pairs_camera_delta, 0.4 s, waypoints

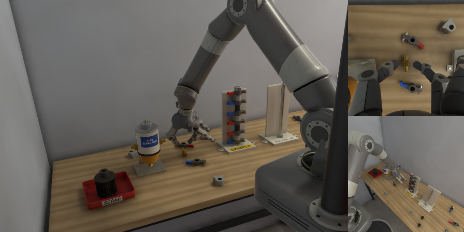R 42 109 1294, -3 74 67, 96 -16 21, 37, tips 0 -32 176, 30 124 157, 0 29 178, -30 122 159. Camera 642, -6 -93 -36

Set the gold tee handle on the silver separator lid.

position x=+3 y=+28 z=+10 grip=-24 thumb thumb_x=+0 thumb_y=+13 thumb_z=-3 index index_x=+0 index_y=-5 index_z=+4 middle middle_x=+0 middle_y=-20 middle_z=-6 ring ring_x=+0 ring_y=+0 ring_z=+0
